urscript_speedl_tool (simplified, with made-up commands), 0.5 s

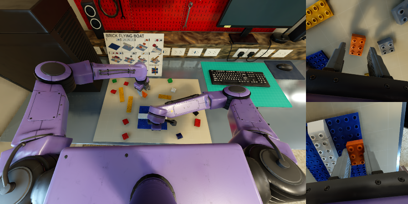R 19 635 158, 0 100 0, -4 0 -100, 30. L -71 623 400, 0 100 0, 60 0 80, 48. Base. Head -1 63. Camera 684, 0 89 45, 100 0 0

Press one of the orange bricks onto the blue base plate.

right: speedl(in_tool([0.000, -0.001, 0.023, 0.00, 0.00, 0.00]), a=5)
right: rq_move(199)
left: speedl(in_tool([0.000, 0.000, 0.000, 0.00, 0.00, 0.00]), a=5)
left: rq_move(126)
set_base([0.000, 0.000, 0.000])
set_head([0.00, 0.00])
